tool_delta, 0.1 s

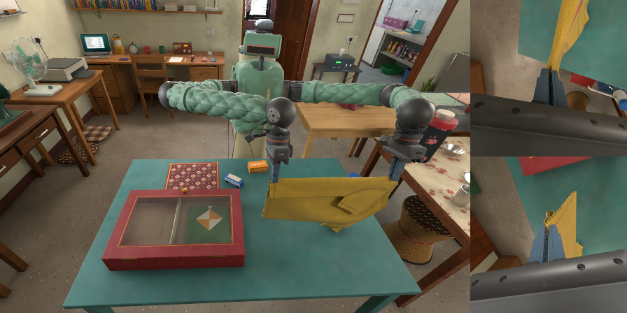R 139 495 504, 2 96 -27, -4 27 96, 5. L 537 494 523, 2 96 -27, -5 28 96, 3. Base. Camera 813, 2 63 78, 100 -3 0

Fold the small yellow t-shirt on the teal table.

R500538521500500500501 L499539522501500500497 B500500500
